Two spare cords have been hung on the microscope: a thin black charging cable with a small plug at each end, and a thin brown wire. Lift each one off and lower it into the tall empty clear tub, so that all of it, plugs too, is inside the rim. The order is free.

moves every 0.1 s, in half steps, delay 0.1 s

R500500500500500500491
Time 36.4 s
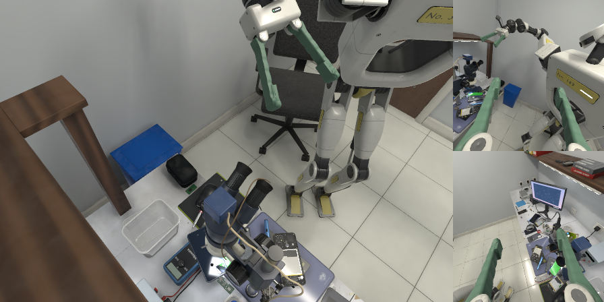C554 R543589346546556431416503446124e509547479 L672584360415516550549488586124e786609368

R498506499502504501500
R492514498502510501472
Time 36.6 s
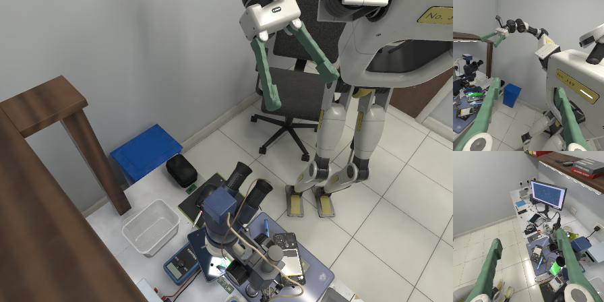C554 R542589346546556431416503446122e509547479 L672584360415516550549488586124e786609368

R486524497504518500500
R481534497506526501472
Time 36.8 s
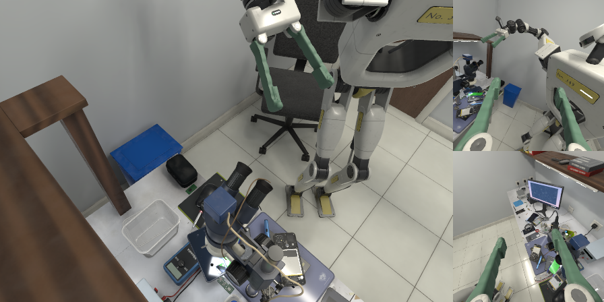C554 R541591346542557430413503451099e509546479 L672584360415516550549488586124e786609368

R478542495508530502500
R477546492509532500471
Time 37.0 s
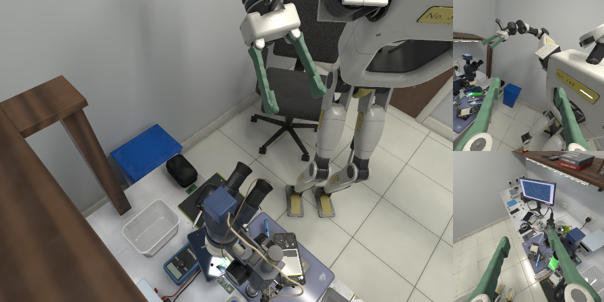C554 R539595345534559427408504460082e510546480 L672584360415516550549488586124e786609368

R474546489509534500500
R472548485507534499478
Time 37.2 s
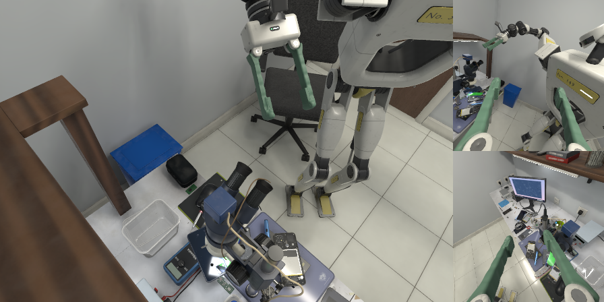C554 R536600344526562425404506472062e510544479 L672584360415516550549488586124e786609368

R470550480505532498500
R469554473504532497485
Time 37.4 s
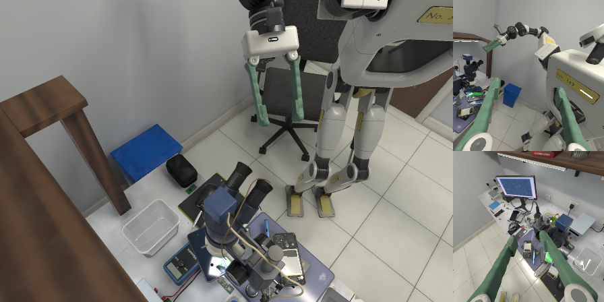C554 R533606343516563424401507484047e510543477 L672584360415516550549488586124e786609368

R465556464500532496500
R461558457498534495490
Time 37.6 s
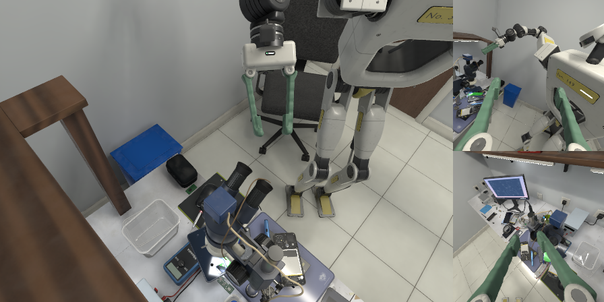C554 R529613338506564423400509499037e507545469 L672584360415516550549488586124e786609368

R462554455498532495500
R467552460498528495496
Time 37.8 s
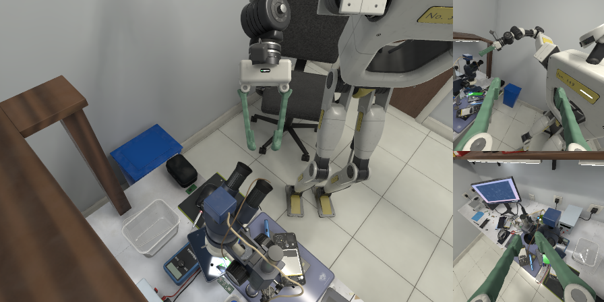C554 R526618334500564423401511509029e505546466 L672584360415516550549488586124e786609368

R474540468498524495500
R481528481499516497500
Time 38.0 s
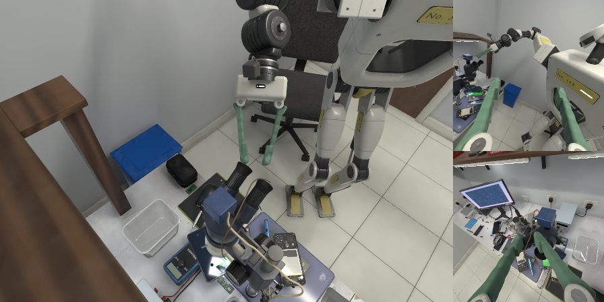C554 R522623330494563423403513518026e503550459 L672584360415516550549488586124e786609368

R489514490498510499500
hold
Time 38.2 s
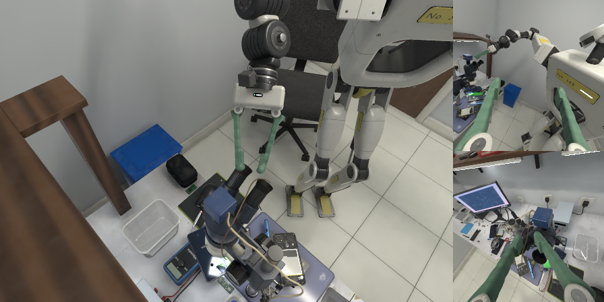C554 R520626328490563423404514523026e501552455 L672584360415516550549488586124e786609368

R500500500
hold
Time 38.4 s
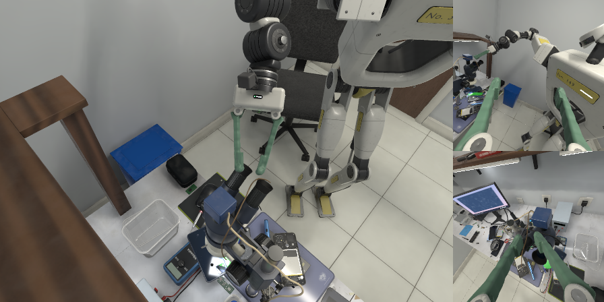C554 R520626328490563423404514525026e501553454 L672584360415516550549488586124e786609368

hold
R499506493
R500514482
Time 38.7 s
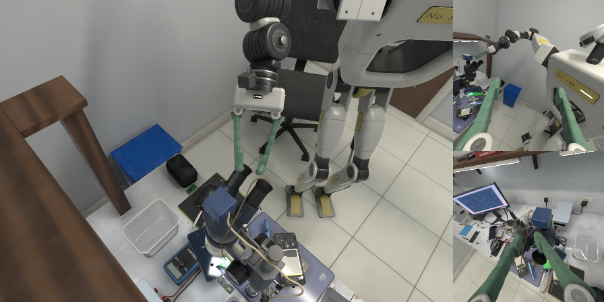C554 R520626328489563423404514525026e501553454 L672584360415516550549488586124e786609368

R500522470
R499526463500498500500e489532460
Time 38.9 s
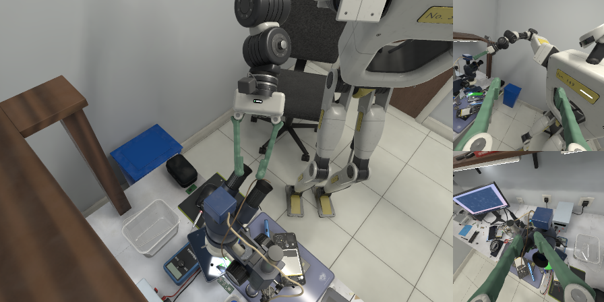C554 R520628325490563423404514524026e500555452 L672584360415516550549488586124e786609368

R498528465
R497522471
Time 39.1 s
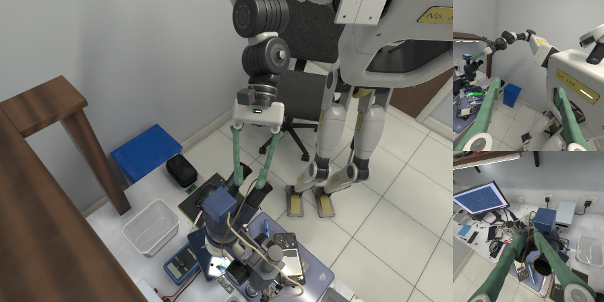C554 R520631321490563423404514524026e499558448 L672584360415516550549488586124e786609368

R499514481
hold
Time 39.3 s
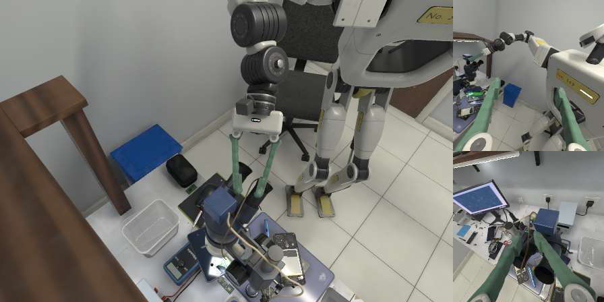C554 R520633318490563423404514524026e498562445 L672584360415516550549488586124e786609368

hold
R500498500500500500474
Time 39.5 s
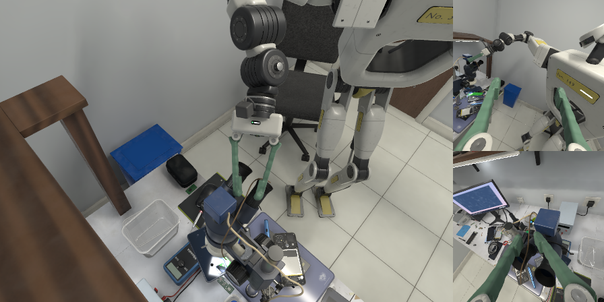C554 R520634318490563423404514524026e497563444 L672584360415516550549488586124e786609368

R500500500
hold
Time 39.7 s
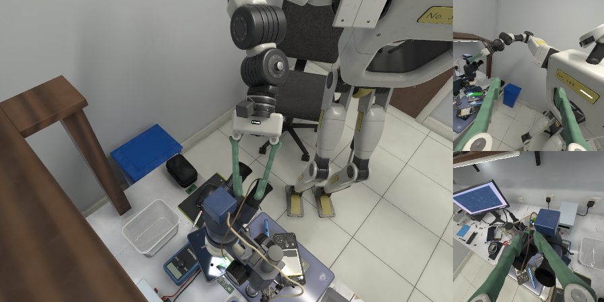C554 R520634318490563423404514524021e497563444 L672584360415516550549488586124e786609368

hold
hold
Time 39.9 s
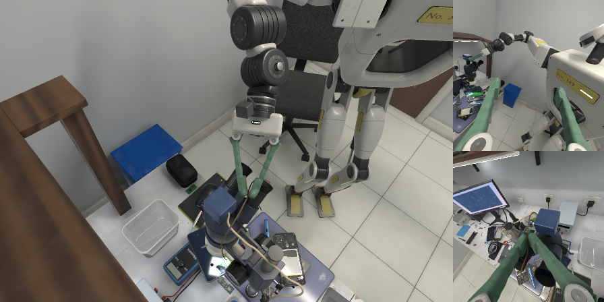C554 R520634318490563423404514524001e497563444 L672584360415516550549488586124e786609368

hold
hold
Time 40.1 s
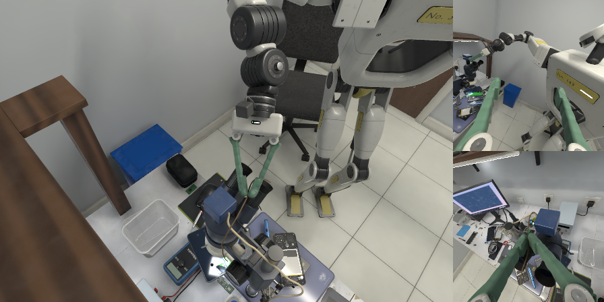C554 R520634318490563423404514524000e497563444 L672584360415516550549488586124e786609368

R500488500
R500472500501502503500
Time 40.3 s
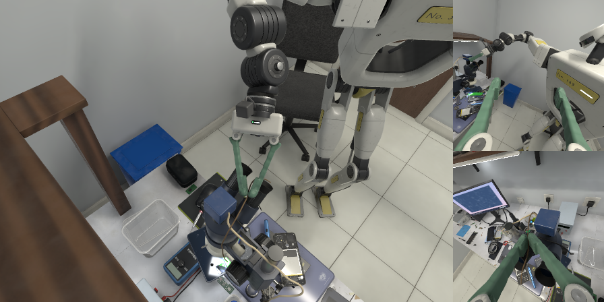C554 R520634318490563423404514524000e497563444 L672584360415516550549488586124e786609368

R500450500500502504500
R503432499500504504500
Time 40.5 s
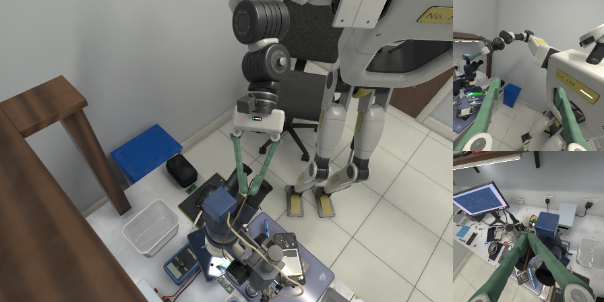C554 R520630318489563423404513524000e498561444 L671584360415516550549488586124e786609368

R500414500499504506500
R494408503499504506500
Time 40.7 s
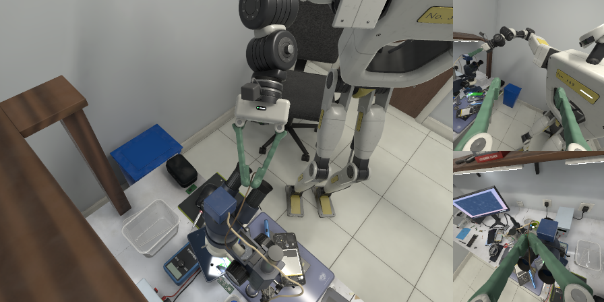C554 R520621318486562423404511526000e500556444 L672584360415516550549488586124e786609368

R484406505499504506500
R473408508501504507500
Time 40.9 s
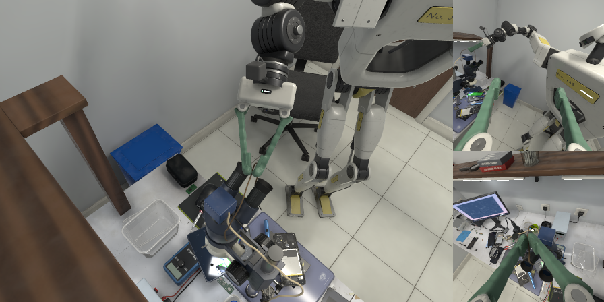C554 R519611318484562423404509527000e502549445 L672584360415516550549488586124e786609368

R460410511501506507500
R454412514499506506500
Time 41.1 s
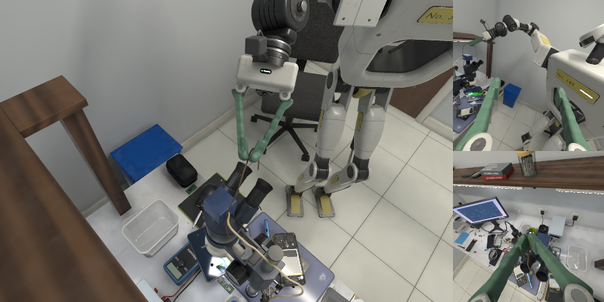C554 R515601319481561423404506529000e505543448 L672584360415516550549488586124e786609368

R448416518499504506500
R445420519499504506500
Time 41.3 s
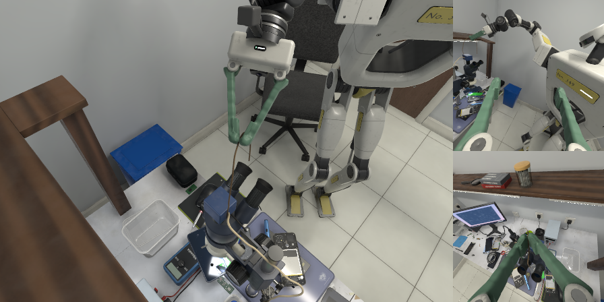C554 R510591321478561423405504531000e507540451 L672584360415516550549488586124e786609368

R449426516499504506500
R457436514502504505500
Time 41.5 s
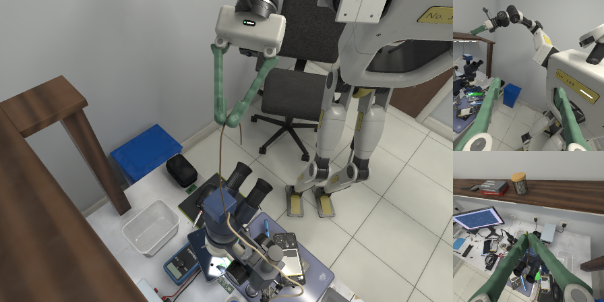C554 R504583323476560423405502532000e509538455 L672584360415516550549488586124e786609368

R470454509500504504500
R482470504
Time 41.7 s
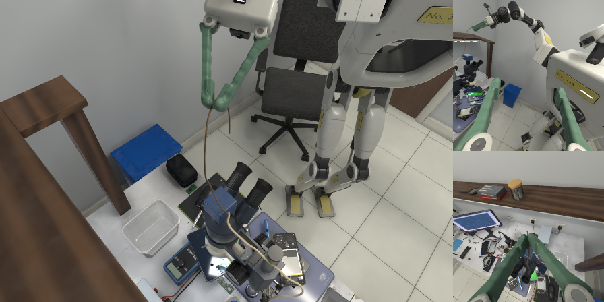C554 R500576324474560424406501533000e511535457 L672584360415516550549488586124e786609368

R490486502
hold
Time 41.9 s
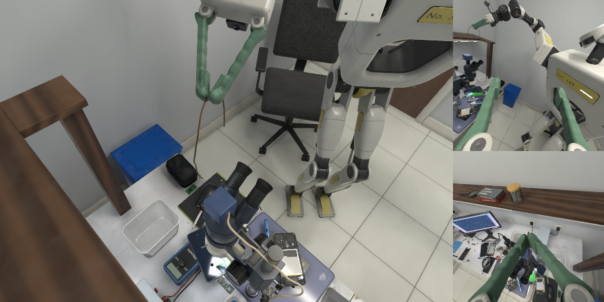C554 R498574325473559424406500533000e511534457 L672584360415516550549488586124e786609368

hold
hold
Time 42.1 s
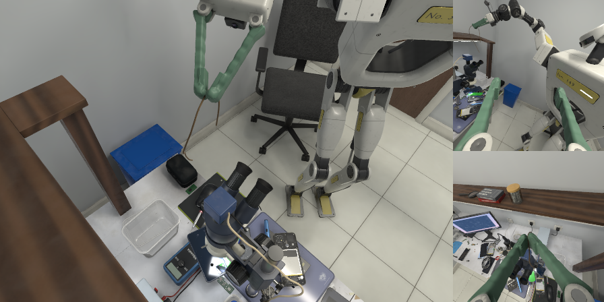C554 R498574325473559424406500534000e512534457 L672584360415516550549488586124e786609368

hold
hold
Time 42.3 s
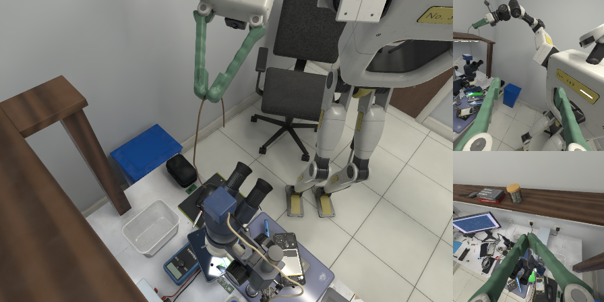C554 R498574325473559424406500534000e512534457 L672584360415516550549488586124e786609368

hold
hold
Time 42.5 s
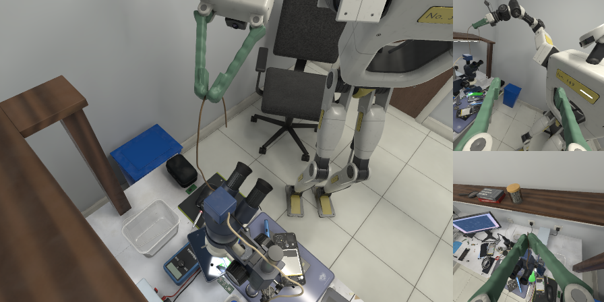C554 R498574325473559424406500534000e512534457 L672584360415516550549488586124e786609368

hold
hold
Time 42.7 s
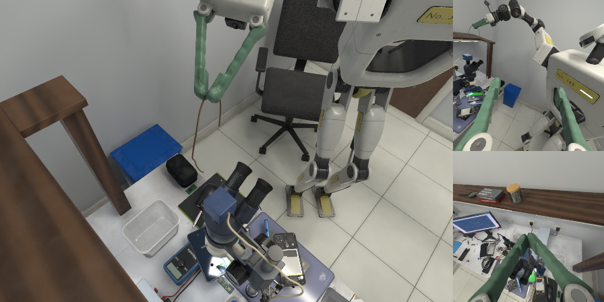C554 R498574325473559424406500534000e512534457 L672584360415516550549488586124e786609368

hold
hold
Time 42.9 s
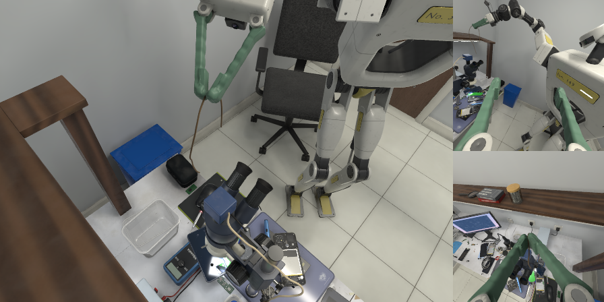C554 R498574325473559424406500534000e512534457 L672584360415516550549488586124e786609368

hold
hold
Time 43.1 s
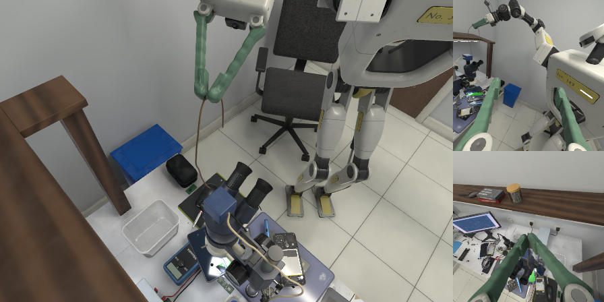C554 R498574325473559424406500534000e512534457 L672584360415516550549488586124e786609368

hold
hold
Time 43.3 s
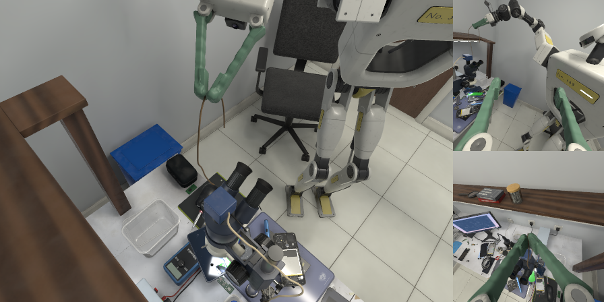C554 R498574325473559424406500534000e512534457 L672584360415516550549488586124e786609368

hold
hold
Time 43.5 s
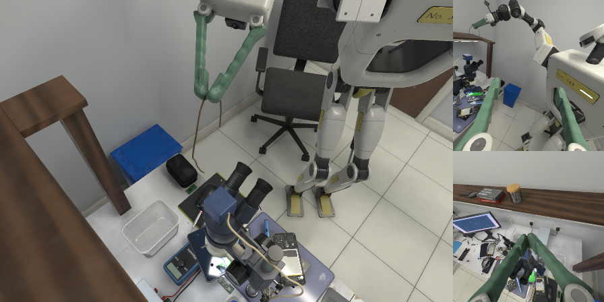C554 R498574325473559424406500534000e512534457 L672584360415516550549488586124e786609368

hold
hold
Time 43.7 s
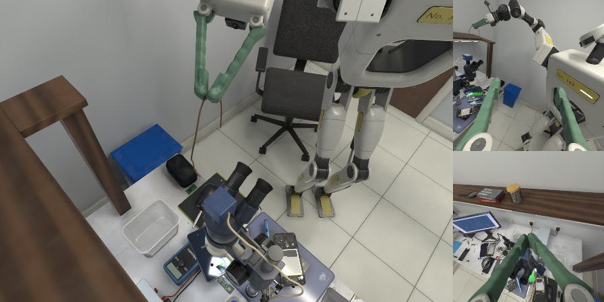C554 R498574325473559424406500534000e512534457 L672584360415516550549488586124e786609368

hold
hold
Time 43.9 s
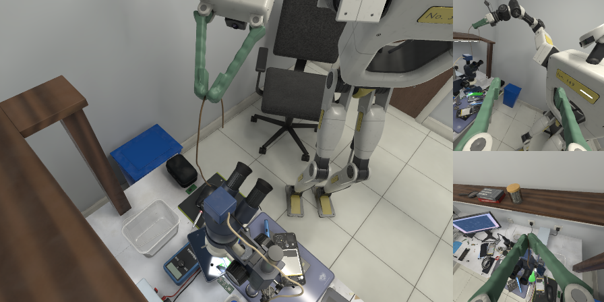C554 R498574325473559424406500534000e512534457 L672584360415516550549488586124e786609368

hold
hold
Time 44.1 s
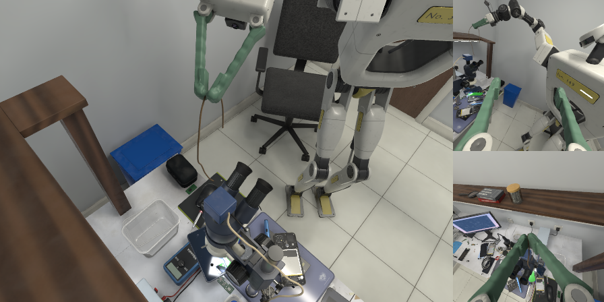C554 R498574325473559424406500534000e512534457 L672584360415516550549488586124e786609368

hold
hold
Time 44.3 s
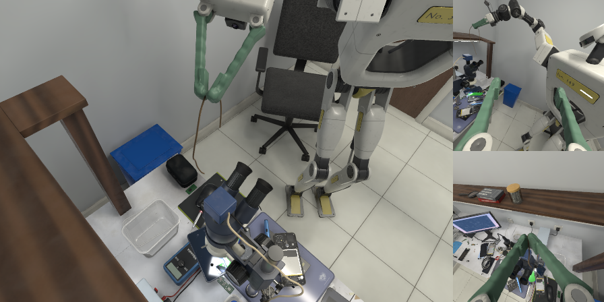C554 R498574325473559424406500534000e512534457 L672584360415516550549488586124e786609368

hold
hold
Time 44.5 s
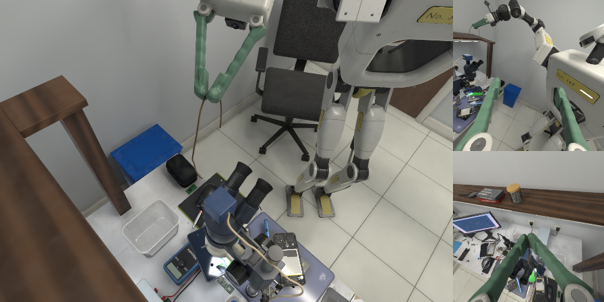C554 R498574325473559424406500534000e512534457 L672584360415516550549488586124e786609368

hold
hold
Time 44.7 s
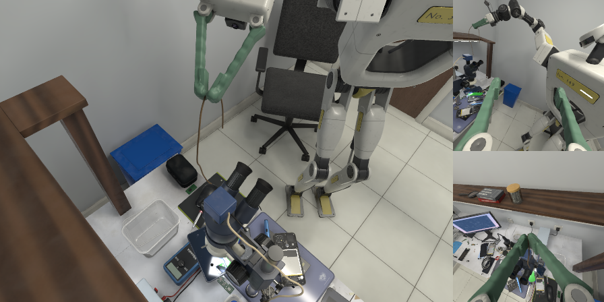C554 R498574325473559424406500534000e512534457 L672584360415516550549488586124e786609368

hold
hold
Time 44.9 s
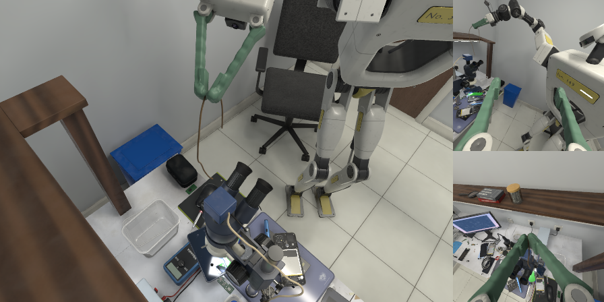C554 R498574325473559424406500534000e512534457 L672584360415516550549488586124e786609368

hold
hold
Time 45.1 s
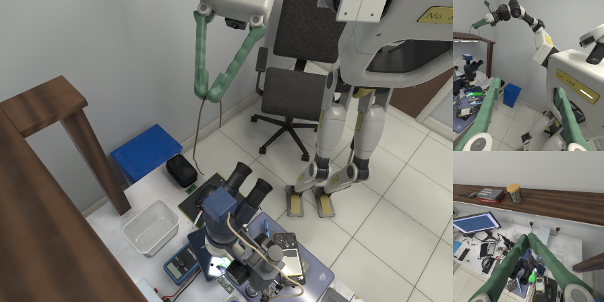C554 R498574325473559424406500534000e512534457 L672584360415516550549488586124e786609368

hold
hold
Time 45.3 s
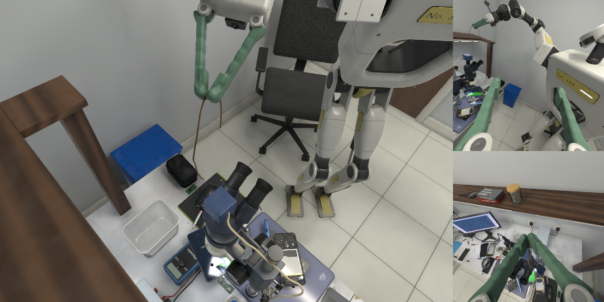C554 R498574325473559424406500534000e512534457 L672584360415516550549488586124e786609368

hold
hold
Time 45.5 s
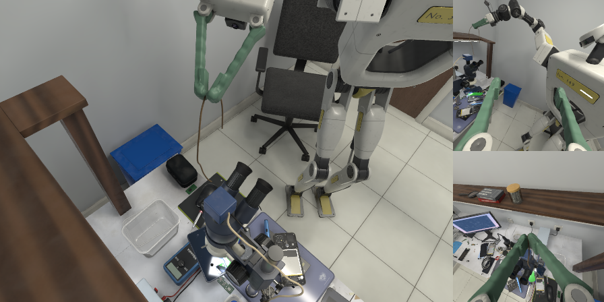C554 R498574325473559424406500534000e512534457 L672584360415516550549488586124e786609368

hold
hold
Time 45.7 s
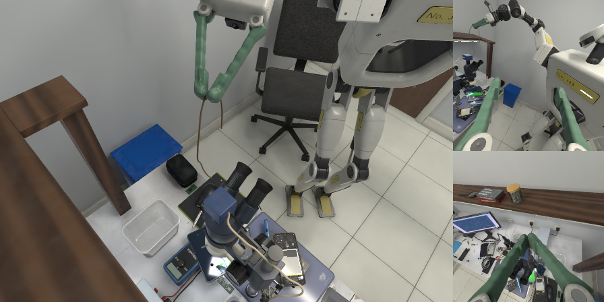C554 R498574325473559424406500534000e512534457 L672584360415516550549488586124e786609368

hold
hold
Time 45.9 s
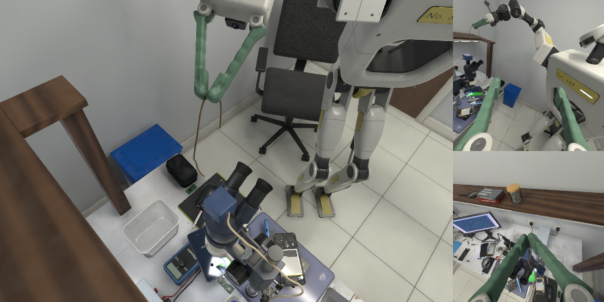C554 R498574325473559424406500534000e512534457 L672584360415516550549488586124e786609368

hold
hold
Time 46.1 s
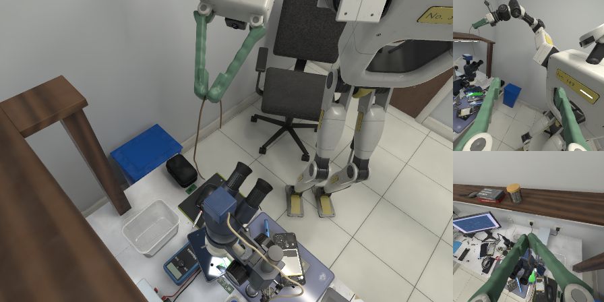C554 R498574325473559424406500534000e512534457 L672584360415516550549488586124e786609368

hold
hold
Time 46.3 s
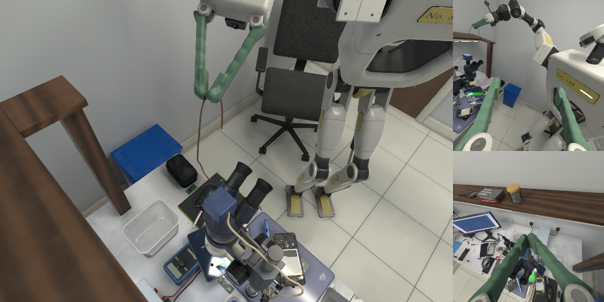C554 R498574325473559424406500534000e512534457 L672584360415516550549488586124e786609368

hold
hold
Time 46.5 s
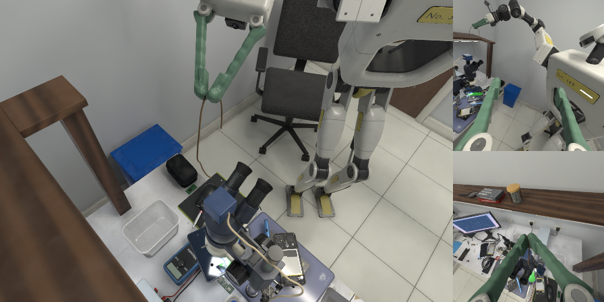C554 R498574325473559424406500534000e512534457 L672584360415516550549488586124e786609368

hold
hold
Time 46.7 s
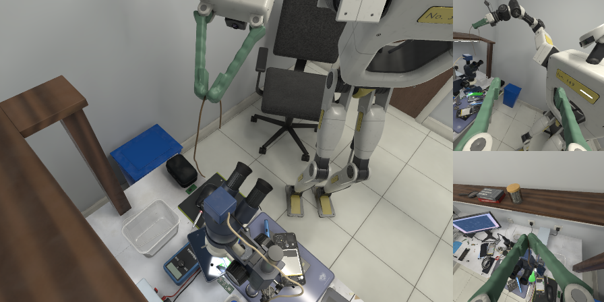C554 R498574325473559424406500534000e512534457 L672584360415516550549488586124e786609368

hold
hold
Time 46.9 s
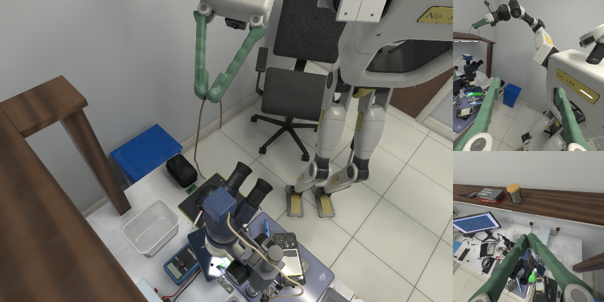C554 R498574325473559424406500534000e512534457 L672584360415516550549488586124e786609368

R487506502499504502500
R474512507499506502500
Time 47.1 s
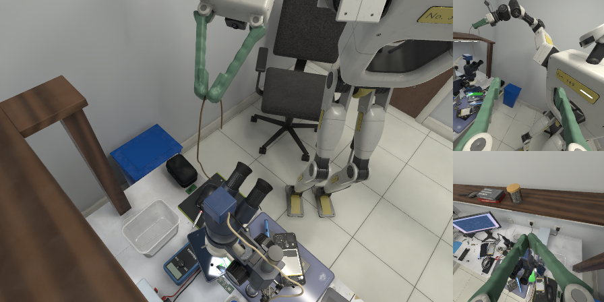C554 R498574325473559424406500534000e512534457 L672584360415516550549488586124e786609368

R454520510500512500500
R434526515500518500500
